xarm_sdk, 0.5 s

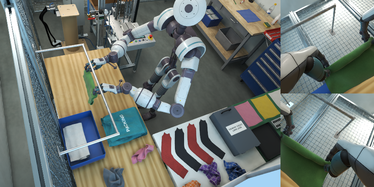R 781 -64 260, 75 9 -65, 65 8 76, 6, tips 21 47 151, 26 74 156, 5 74 155. L 783 172 257, 74 -12 -66, -65 11 -75, 4, tips 22 -52 151, 29 -77 155, 6 -77 154. Base. Camera 1045 1035 1669, -36 -44 -82, -90 38 19
right.set_servo_cartesian([781.1, -63.9, 259.8, 130.8, 0.0, 97.1])
right.set_gripper_position(42)
right.move_thumb(21.2, 47.5, 150.9)
right.move_index(26.2, 73.8, 155.6)
right.move_middle(4.9, 73.8, 155.1)
left.set_servo_cartesian([782.7, 171.9, 257.2, -131.2, 0.3, -99.4])
left.set_gripper_position(31)
left.move_thumb(21.7, -52.2, 151.2)
left.move_index(29.4, -77.0, 154.7)
left.move_middle(6.3, -76.9, 154.5)
base.move(0.0, 0.0, 0.0)

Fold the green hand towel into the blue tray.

right.set_servo_cartesian([781.0, -64.2, 259.8, 130.7, -0.1, 97.1])
right.set_gripper_position(0)
right.move_thumb(24.9, 72.8, 140.8)
right.move_index(28.6, 48.3, 145.1)
right.move_middle(5.9, 62.6, 149.8)
left.set_servo_cartesian([782.6, 172.2, 257.1, -131.1, 0.3, -99.4])
left.set_gripper_position(0)
left.move_thumb(25.1, -78.6, 138.8)
left.move_index(29.1, -56.8, 146.7)
left.move_middle(6.8, -66.0, 149.3)
